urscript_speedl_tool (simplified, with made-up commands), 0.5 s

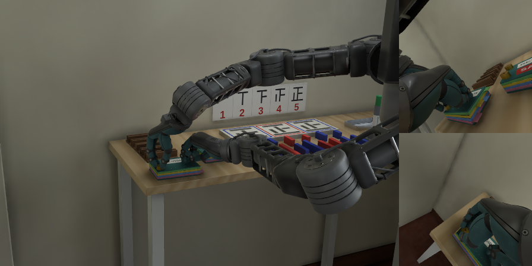R -99 496 1279, -1 100 -1, -68 0 73, 14, tips 16 36 122, 23 59 123, 7 70 126, -10 43 56. L -24 505 1332, -58 74 35, 63 67 -38, 0, tips 15 -49 122, 25 -50 126, 7 -51 126, -10 -41 62. Base. Camera 541, 0 30 95, 100 -2 0

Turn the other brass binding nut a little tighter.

right: speedl(in_tool([-0.001, 0.002, -0.001, 0.01, 0.00, -1.37]), a=5)
right: rq_move(184)
right: set_thumb([-0.002, -0.004, 0.001])
right: set_index([0.000, 0.003, 0.001])
right: set_middle([0.000, -0.007, -0.002])
right: set_ring([0.000, -0.002, 0.011])
left: speedl(in_tool([0.000, 0.000, 0.000, 0.00, 0.00, 0.00]), a=5)
left: rq_move(255)
left: set_thumb([0.000, 0.000, 0.000])
left: set_index([0.000, 0.000, 0.000])
left: set_middle([0.000, 0.000, 0.000])
left: set_ring([0.000, 0.000, 0.000])
set_base([0.000, 0.000, 0.000])
